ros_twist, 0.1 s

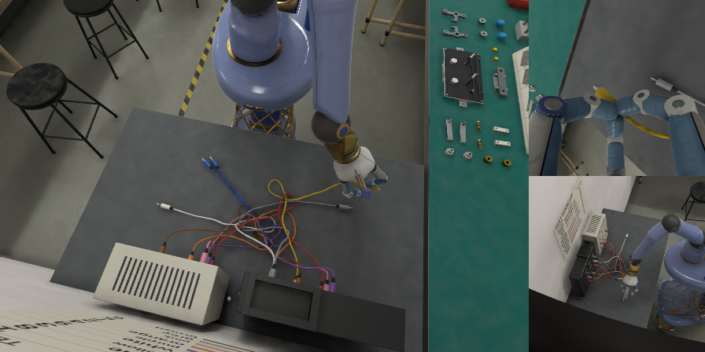R 400 367 117, 5 55 -84, -8 -83 -55, 1, tips 0 -7 130, 9 3 133, -8 3 133. Base. Camera 727 165 809, -39 -7 -92, -22 98 2

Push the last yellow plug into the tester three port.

twist: {linear: {x: 0.065, y: -0.207, z: 0.036}, angular: {x: 0.21, y: 0.03, z: -0.64}}
gripper: {position: 0.000}
thumb: {thumb_x: 0.000, thumb_y: 0.000, thumb_z: 0.000}
index: {index_x: 0.000, index_y: 0.000, index_z: 0.000}
middle: {middle_x: 0.000, middle_y: 0.000, middle_z: 0.000}
cmd_vel: {linear: {x: 0.000, y: 0.000}, angular: {z: 0.00}}
